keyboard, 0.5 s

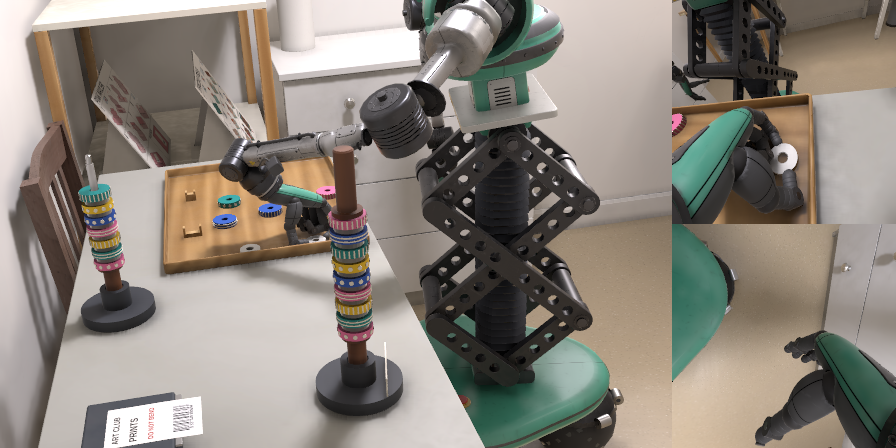R 286 942 2113, 69 70 -18, -59 69 43, 96, tips 15 -12 123, 21 106 124, 4 106 125, -13 107 122, -28 104 102. L -84 701 1455, 19 94 -30, -83 -1 -56, 20, tips 18 -21 106, 17 -69 107, 6 -44 74, -10 -40 66, -21 -39 59. Base. Camera 1460, -3 41 91, 100 7 0

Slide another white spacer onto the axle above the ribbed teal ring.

L> f1 x16 thumb 1 -2 0 index 1 2 0 middle 0 0 -5 ring 0 0 -5 little 1 -1 -4
